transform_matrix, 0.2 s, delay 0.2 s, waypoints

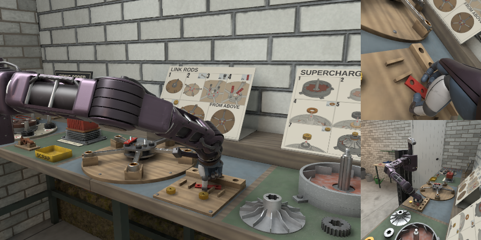R 500 -398 9, 0 0 -100, 83 56 0, 15, tips 14 20 90, 14 59 92, 5 37 63, -8 34 55, -18 33 50. Base. Camera -120 -917 384, 69 69 -22, 70 -71 -1
matrix: -0.562 0.827 -0.001 0.500 0.827 0.562 0.005 -0.398 0.004 0.002 -1.000 0.009; gripper: 0.015; thumb: 0.014 0.020 0.090; index: 0.014 0.059 0.092; middle: 0.005 0.037 0.063; ring: -0.008 0.034 0.055; little: -0.018 0.033 0.050
base: 0.000 0.000 0.000

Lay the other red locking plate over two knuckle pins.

matrix: -0.563 0.827 0.002 0.500 0.827 0.563 0.000 -0.399 -0.001 0.002 -1.000 0.004; thumb: 0.014 0.019 0.091; index: 0.014 0.058 0.091; ring: -0.009 0.034 0.056
